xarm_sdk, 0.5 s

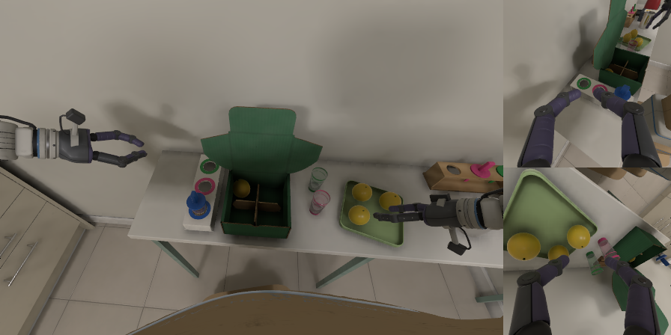R 276 -391 987, 44 44 -79, -29 90 34, 55, tips 0 -36 146, 0 36 147. L 475 215 1106, 29 -79 -54, -94 -34 -1, 18, tips 0 18 146, 0 -17 147. Base. Head -8 54. Camera 86 -11 1516, 58 -8 -81, -14 -99 0
right.set_servo_cartesian([275.8, -391.1, 987.3, 156.8, 31.2, -174.4])
right.set_gripper_position(373)
right.move_thumb(0.0, -36.2, 146.2)
right.move_index(0.0, 35.8, 146.9)
left.set_servo_cartesian([474.6, 215.4, 1106.5, -179.4, -57.2, -70.7])
left.set_gripper_position(123)
left.move_thumb(0.0, 17.6, 145.7)
left.move_index(0.0, -17.2, 146.6)
base.move(0.0, 0.0, 0.0)
head.move(-7.9, 54.0)

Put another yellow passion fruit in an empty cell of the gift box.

right.set_servo_cartesian([278.3, -400.0, 951.8, 172.3, 38.3, -149.1])
right.set_gripper_position(376)
right.move_thumb(0.0, -35.7, 146.2)
right.move_index(0.0, 36.4, 147.0)
left.set_servo_cartesian([474.9, 214.9, 1106.3, -179.4, -57.1, -70.7])
left.set_gripper_position(127)
left.move_thumb(0.0, 18.3, 145.7)
left.move_index(0.0, -17.8, 146.7)
